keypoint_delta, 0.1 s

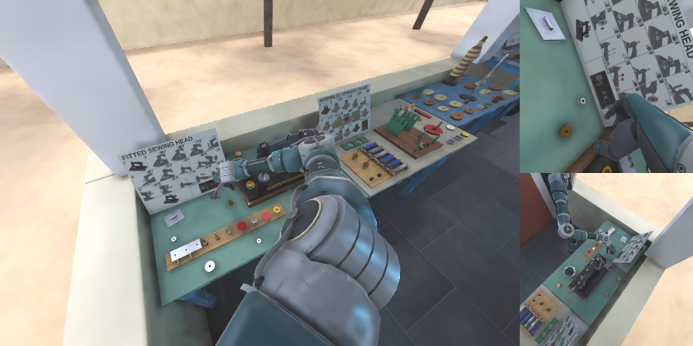R -155 715 510, 25 95 17, -82 11 57, 27, tips 15 18 124, 15 76 126, 6 43 74, -10 40 66, -21 39 59. Base. Head -57 50. Camera 797, 0 77 64, 100 0 0

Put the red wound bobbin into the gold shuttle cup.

R454502476497500513495503490t500500500i500500499m500500500l500500500 B500500500
